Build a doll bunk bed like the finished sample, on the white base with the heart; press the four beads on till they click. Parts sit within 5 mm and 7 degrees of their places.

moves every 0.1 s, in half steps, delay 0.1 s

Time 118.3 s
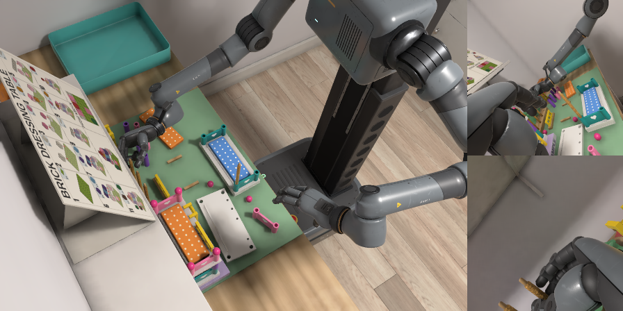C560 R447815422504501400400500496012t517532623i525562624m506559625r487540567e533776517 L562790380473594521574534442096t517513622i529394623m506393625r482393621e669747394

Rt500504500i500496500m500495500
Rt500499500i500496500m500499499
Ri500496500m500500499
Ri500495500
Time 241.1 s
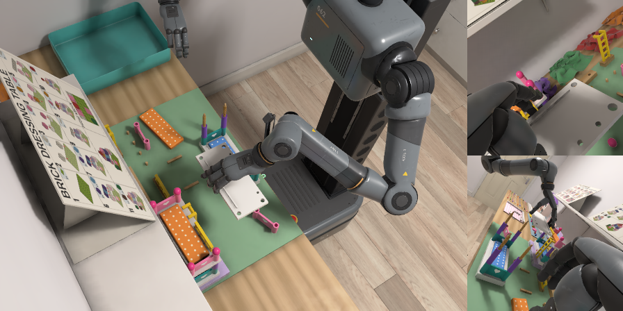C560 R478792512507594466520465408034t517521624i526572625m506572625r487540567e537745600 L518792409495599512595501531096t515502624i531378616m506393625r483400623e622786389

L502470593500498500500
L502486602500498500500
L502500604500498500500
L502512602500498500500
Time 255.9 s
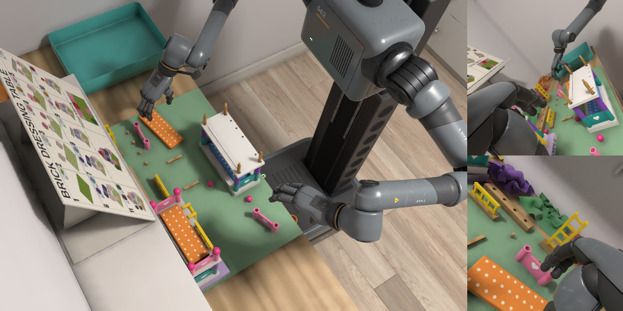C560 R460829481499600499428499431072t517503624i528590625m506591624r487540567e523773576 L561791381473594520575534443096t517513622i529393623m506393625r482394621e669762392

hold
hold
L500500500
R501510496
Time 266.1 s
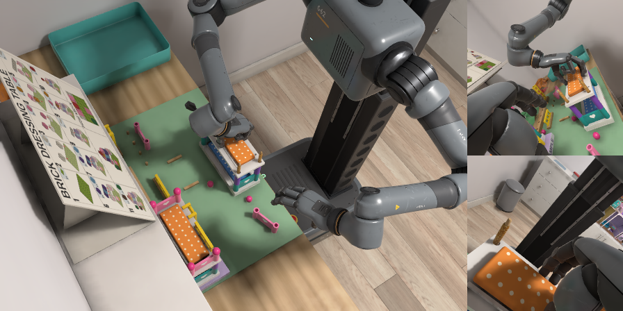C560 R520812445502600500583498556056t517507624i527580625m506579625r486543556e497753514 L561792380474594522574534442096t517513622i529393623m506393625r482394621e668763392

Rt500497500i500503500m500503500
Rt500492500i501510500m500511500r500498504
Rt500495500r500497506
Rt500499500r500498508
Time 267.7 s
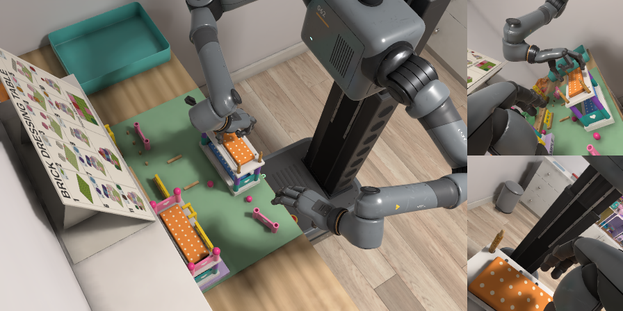C560 R520805445502600500583498556072t517502624i528590625m506591625r487540567e495746515 L561790380474594522574534442096t517513622i529393623m506393625r482394621e668760392

R500452502e500456500 L500452502e500458500
R500448502e498454500 L500448502e500456500
R500452500e500456500 L500452502e500458500
R500464500e502460498 L500464500e500458500
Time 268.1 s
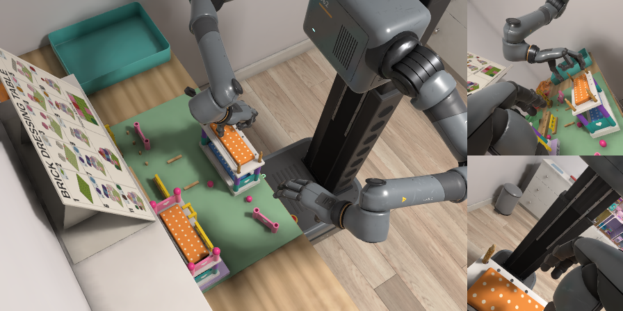C560 R520794446502600500583498556072t517502624i528590625m506591625r487540567e495737515 L561779380474594521574534442096t517513622i529393623m506393625r482394621e668751391

R500480500e502472498 L500480498e500470502
hold
L500500500
R500500500
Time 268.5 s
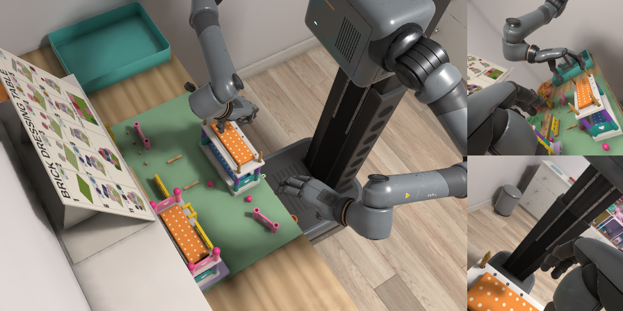C560 R520792446502600500583498556072t517502624i528590625m506591625r487540567e495733515 L562777380474594522574534442096t517513622i529393623m506393625r482394621e668747392

hold
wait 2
Lr501509502
Lr504541495
Lr505563468
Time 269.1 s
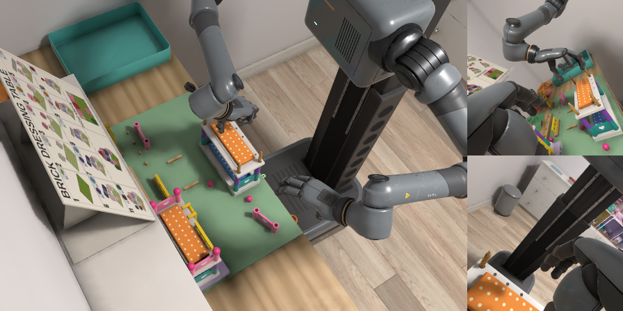C560 R520792445502600500583498556072t517502624i528590625m506591625r487540567e495733515 L562777380474594522574534442096t517513622i529393623m506393625r483409623e668747392

Lr504552450
Lr501524456
hold
Lr500501493
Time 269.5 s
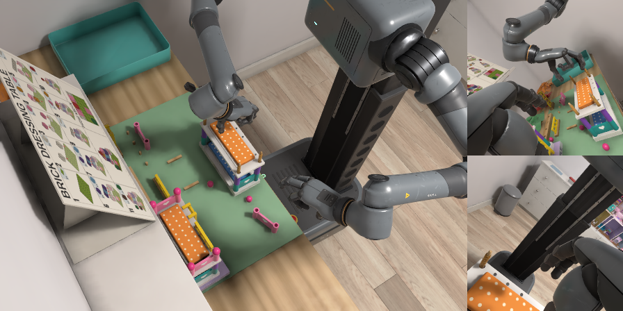C560 R520792446502600500583498556072t517502624i528590625m506591625r487540567e495733515 L562777380474594522574534442096t517513622i529393623m506393625r487460573e668747392

Li500502501m500501500r500499495
R497490505500508500500 L493498504500498500500t500494502i499511502m500506500
R492476512502520498500 L480494510498492498500t500489502i498517502m500512500
R486470523503528495500 L463494518497488496500t500488501m500512500
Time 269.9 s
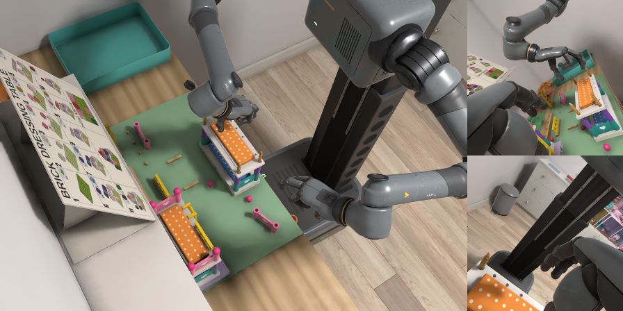C560 R519789446503600501587497550072t517502624i528590625m506591625r487540567e494732517 L560777381474594520576533444090t517508623i528405625m506399625r487459567e668747391

R478474535503532493500 L446500525497482496500t500489500i499509499m500512500
R473480540503534493500 L431510530497476495500t499490499i499509499m500512500
R472486542503536493500 L418516537495472493500t499488500i499510500m500512500
R472490542501536494500 L410522538495470493500t500487500i499512500m500512500
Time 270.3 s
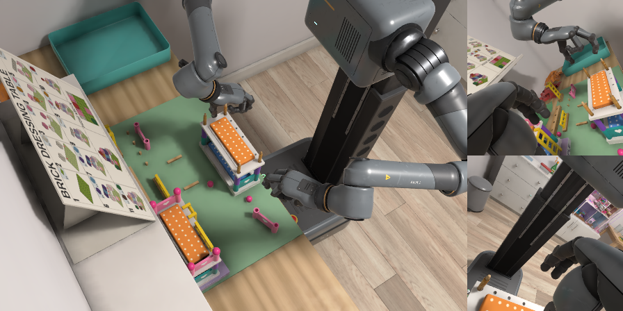C560 R514785455507600502596492526072t517502624i528591625m506591625r487540567e493731530 L545778387476596514585528456061t517493623i527417625m506415625r487459567e663744385

R470492543501536494500 L408524539497468495500t500488500i499512500m500512500
R470494545501534494500e503486569 L408526539497468495500t500490500i499511500m500512500e426536474
R472496544501534494500 L408528539497468495500t500490500i500505500m500507500e411570493
R472498544501536494500 L406530539496468493500t500492500i500503500m500505500e400586510
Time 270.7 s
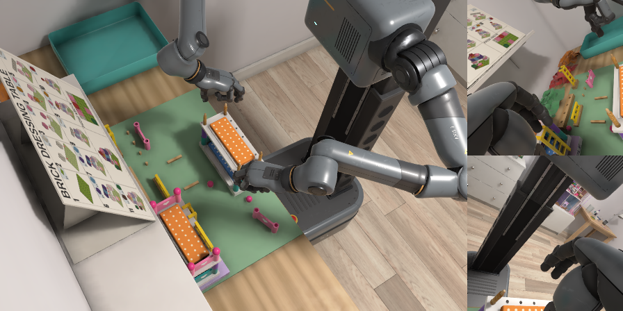C560 R508783464512599499599488500072t517502624i528591625m506591625r487540567e493729546 L526784394479598506595521476034t517480624i526430625m506429625r487459567e647750379

R470500545501536494500 L406534539496468493500t500499500i500503500
R470500545499534494500 L406536539498468492500t501491498i499507499m500507498r500500498
R470500545499534494500 L408538539498468492500t500499500i500501500m500501500r500501500
R472502546499534494500 L409542536498468492500t501490498i500503499m500504499r500500499
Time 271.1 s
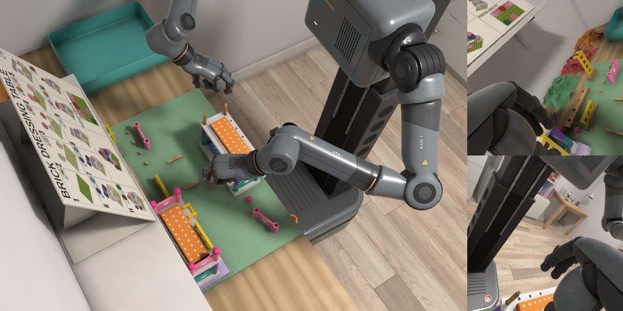C560 R502783473516599495595484474072t517502624i528591625m506591625r487540567e497726560 L506792402485599501599515499022t517472623i525435624m506434624r487460566e623766384

R472502546499536494500 L411546536500468492500t500502501i500497500m500498501r500500501
R472502544497536495500 L413548536500468492500
R472504544497534495500 L415552535500468492500
R472506544497534495500 L419558532500468492500
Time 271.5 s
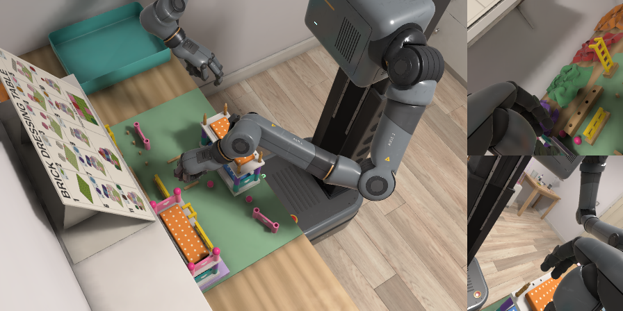C560 R496784482517598490586480453072t517502624i528591625m506591625r487540567e502723570 L489800409491600499598509519024t517473623i525433624m506432624r487460566e607771392

R472506544497536495500 L425566531503468493500
R472506546497536495500 L438568525503470493500
R472506546495534495500e530464539 L454564517501474494500
R474506546495534497500 L472556512501480496500
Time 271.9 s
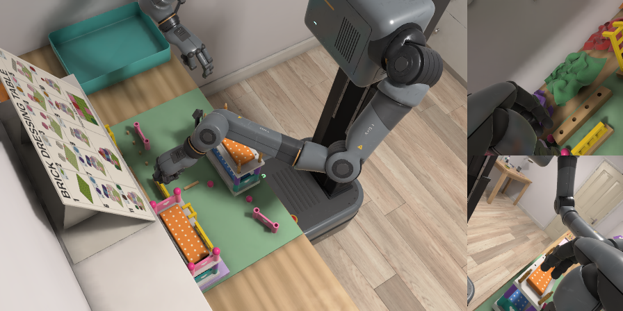C560 R489785492518597482567475431072t517502624i528591625m506591625r487540567e510716582 L474816415498600499591502542026t517474624i525432624m506432625r487460567e586773408

R474508544495534497500 L487546505502486498500e476494515
R476508544495536497500 L496530501502490498500e488492500
R474510544495536497500
R474512544495534497500
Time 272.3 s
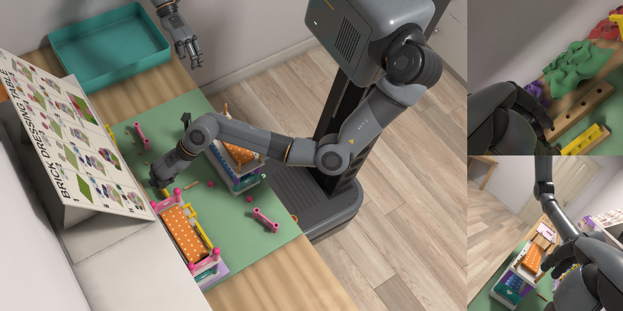C560 R484787501515596475549471417072t517502624i528591625m506591625r487540567e516710587 L472822416500600500587500549026t517474624i525432624m506432625r487460567e582772410

R474514544493534497500
R477516539493532497500
R482520532495530497500
R488516521498520498500
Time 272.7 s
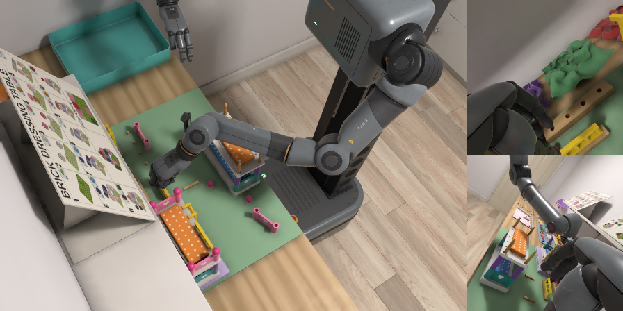C560 R479791510509594467524466409072t517502624i528591625m506591625r487540567e521704591 L472822416500600500587500549026t517474624i525432624m506432625r487460567e582772410

R496506509500508500500
hold
R502500498
hold
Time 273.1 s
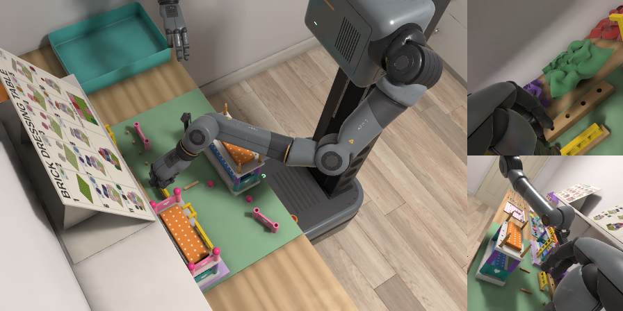C560 R478792511508594467520466408072t517502624i528591625m506591625r487540567e522703591 L472822416500600500587500549026t517474624i525432624m506432625r487460567e582772410

L496512503
L491530508e489496504
L484542513e478488502
L478548514e472486512
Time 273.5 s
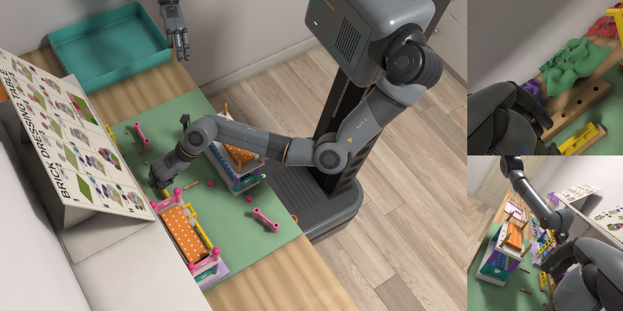C560 R478792511508594467520466408072t517502624i528591625m506591625r487540567e522704591 L470828417500600500587500549026t517474624i525432624m506432625r487460567e580771410

L480548514
L488544511
L496536503
L500528500
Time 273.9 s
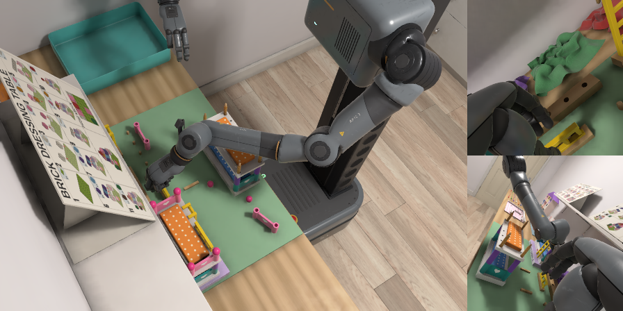C560 R478792511508594467520466408072t517502624i528591625m506591625r487540567e522704591 L467837420500600500587500549026t517474624i525432624m506432625r487460567e576770415

L502518500
hold
hold
hold
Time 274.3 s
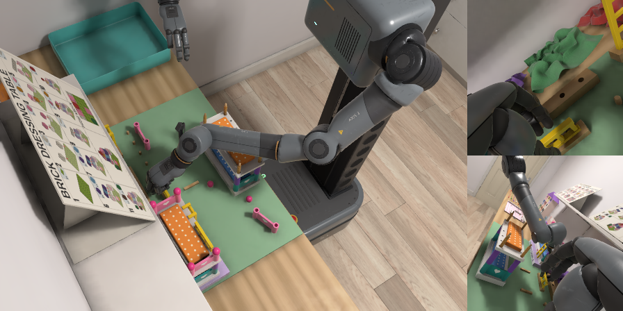C560 R478792511508594467520466408072t517502624i528591625m506591625r487540567e522704591 L467840420500600500587500549026t517474624i525432624m506432625r487460567e575770416

Lt500496500i500502500m500503500
Lt500494500i500504500m500505500
Lm500505500
Lt500495500i500504500m500505500
Lt500496500i500504500m500505500
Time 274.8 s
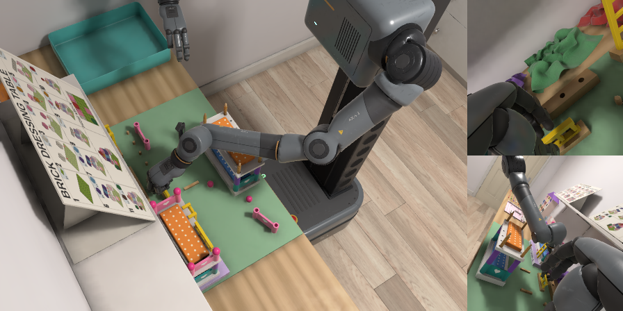C560 R478792511508594467520466408072t517502624i528591625m506591625r487540567e522704591 L467840420500600500587500549015t517468624i525436624m506437625r487460567e575770416

Lt499496500i500504500m500505500
Lt499495500i500504500m500505500
Lt500495500i500504500m500505500
Lt500497500i500504500m500503500
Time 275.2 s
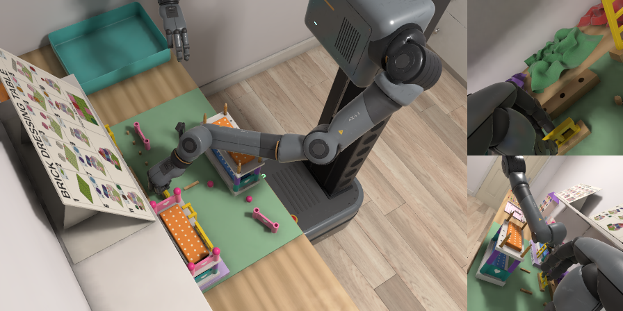C560 R478792511508594467520466408072t517502624i528591625m506591625r487540567e522704591 L467840420500600500587500549006t516464624i525441624m506442625r487460567e575770416

Lt500498499i500501500m500501499
Lt501491497i500503499m500505498r500500499
Lt502483494i500506498m500508496r500500497
L500498500t503479492i499509497m500510495
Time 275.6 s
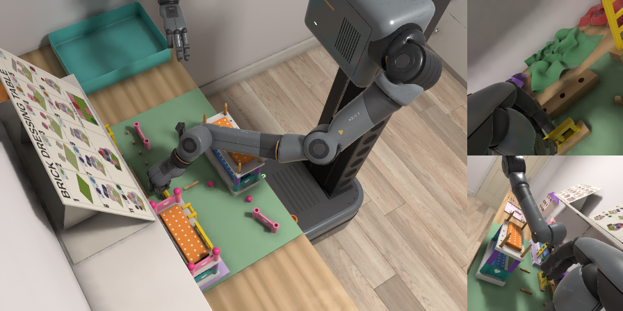C560 R478792511508594467520466408072t517502624i528591625m506591625r487540567e522704591 L467840419500600500587500549004t517463624i524442625m506443625r487459565e575770416

L500488500m500510495r500500497
L500476500m500511495r500500497
L502466502t502481493r500500497
L505456503i499509496r500500497
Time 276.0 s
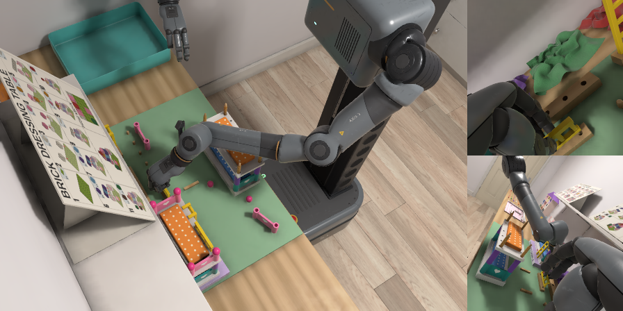C560 R478792511508594467520466408072t517502624i528591625m506591625r487540567e522704591 L467835420500600500587500549003t517462623i524442625m506444625r487459561e576770414

L513444506
L526436509m500510495r500499497e525506471
L544430516e537510468
L559430521e546514473
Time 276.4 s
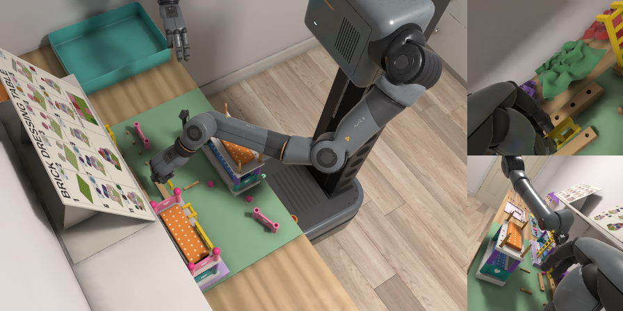C560 R478792511508594467520466408072t517502624i528591625m506591625r487540567e522704591 L473822421499600500587501549003t517462623i524442624m506444625r487459558e582772409

L571434527r500499498e551516478
L575440530
L580448531
L584454530502502498500
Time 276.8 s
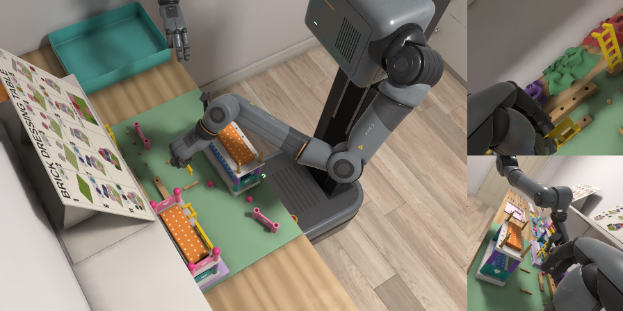C560 R478792511508594467520466408072t517502624i528591625m506591625r487540567e522704591 L486810426499600500587501549003t517462623i524442624m506444625r486458556e591774405

L588460531
L590466533
L591472535e552512496
L591476535e552510496
